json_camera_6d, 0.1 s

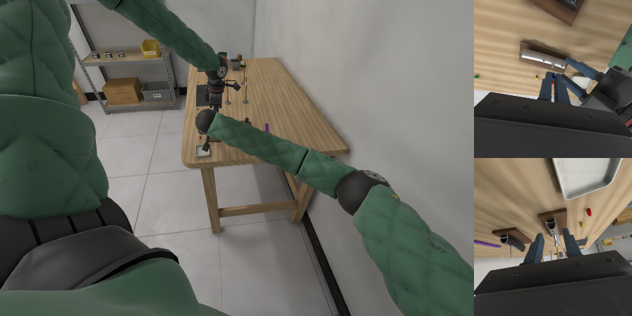R -93 -115 901, 3 4 100, -100 -2 3, 37. L -91 -182 887, -7 71 70, 3 70 -71, 7. Camera 600, 0 -71 -70
{"right": {"position": [-0.093, -0.115, 0.901], "rotation": [-0.021, 0.999, -0.042, -0.999, -0.019, 0.028], "gripper": 0.037}, "left": {"position": [-0.091, -0.182, 0.887], "rotation": [0.997, 0.025, 0.071, 0.034, 0.699, -0.714], "gripper": 0.007}}

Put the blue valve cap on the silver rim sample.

{"right": {"position": [-0.092, -0.107, 0.917], "rotation": [-0.020, 0.999, -0.038, -0.999, -0.019, 0.027], "gripper": 0.037}, "left": {"position": [-0.091, -0.175, 0.895], "rotation": [0.996, 0.036, 0.083, 0.034, 0.698, -0.715], "gripper": 0.004}}
